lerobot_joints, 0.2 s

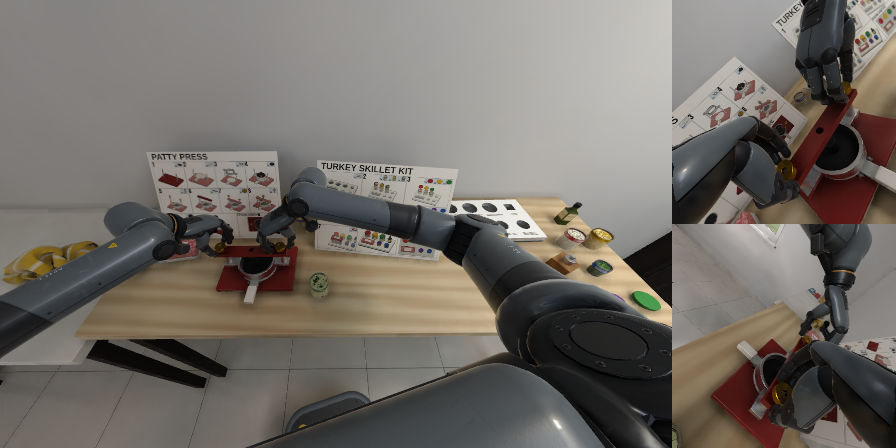R joints 50 37 -54 102 74 -62 -20, 536 32 129, 1 -1 -100, 14 99 0, 33, tips 17 22 124, 26 71 125, 6 71 124, -13 40 66. L joints 38 69 -50 113 65 -46 14, 580 195 131, 0 -2 -100, -79 62 -1, 32, tips 17 -22 124, 26 -71 124, 6 -71 124, -13 -40 65. Torso joints 792. Base. Camera 126 -21 645, 65 -18 -74, -27 -96 0
{"right_j1.pos": 49.9, "right_j2.pos": 37.2, "right_j3.pos": -54.2, "right_j4.pos": 101.9, "right_j5.pos": 73.6, "right_j6.pos": -62.4, "right_j7.pos": -19.7, "right_grip.pos": 34, "right_thumb_x.pos": 16.5, "right_thumb_y.pos": 21.8, "right_thumb_z.pos": 123.6, "right_index_x.pos": 25.7, "right_index_y.pos": 71.2, "right_index_z.pos": 124.5, "right_middle_x.pos": 5.6, "right_middle_y.pos": 71.3, "right_middle_z.pos": 124.2, "right_ring_x.pos": -13.1, "right_ring_y.pos": 40.1, "right_ring_z.pos": 65.9, "left_j1.pos": 37.5, "left_j2.pos": 69.3, "left_j3.pos": -50.3, "left_j4.pos": 112.9, "left_j5.pos": 64.8, "left_j6.pos": -46.2, "left_j7.pos": 13.7, "left_grip.pos": 34, "left_thumb_x.pos": 17.3, "left_thumb_y.pos": -22.3, "left_thumb_z.pos": 123.5, "left_index_x.pos": 25.7, "left_index_y.pos": -71.1, "left_index_z.pos": 124.1, "left_middle_x.pos": 5.6, "left_middle_y.pos": -71.1, "left_middle_z.pos": 124.4, "left_ring_x.pos": -13.1, "left_ring_y.pos": -40.4, "left_ring_z.pos": 65.4, "t1.pos": 791.9, "forward.pos": 0.0, "left.pos": 0.0, "turn_left.pos": 0.0}

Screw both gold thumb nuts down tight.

{"right_j1.pos": 55.0, "right_j2.pos": 33.3, "right_j3.pos": -53.2, "right_j4.pos": 91.4, "right_j5.pos": 89.4, "right_j6.pos": -70.8, "right_j7.pos": -46.4, "right_grip.pos": 34, "right_thumb_x.pos": 16.6, "right_thumb_y.pos": 21.6, "right_thumb_z.pos": 123.6, "right_index_x.pos": 25.4, "right_index_y.pos": 70.6, "right_index_z.pos": 124.5, "right_middle_x.pos": 5.6, "right_middle_y.pos": 71.1, "right_middle_z.pos": 124.1, "right_ring_x.pos": -13.2, "right_ring_y.pos": 39.9, "right_ring_z.pos": 66.5, "left_j1.pos": 33.4, "left_j2.pos": 66.1, "left_j3.pos": -49.4, "left_j4.pos": 116.5, "left_j5.pos": 42.3, "left_j6.pos": -54.5, "left_j7.pos": 44.8, "left_grip.pos": 34, "left_thumb_x.pos": 17.3, "left_thumb_y.pos": -22.1, "left_thumb_z.pos": 123.5, "left_index_x.pos": 25.7, "left_index_y.pos": -71.2, "left_index_z.pos": 124.1, "left_middle_x.pos": 5.6, "left_middle_y.pos": -70.5, "left_middle_z.pos": 124.3, "left_ring_x.pos": -13.3, "left_ring_y.pos": -40.4, "left_ring_z.pos": 65.5, "t1.pos": 791.9, "forward.pos": 0.0, "left.pos": 0.0, "turn_left.pos": 0.0}
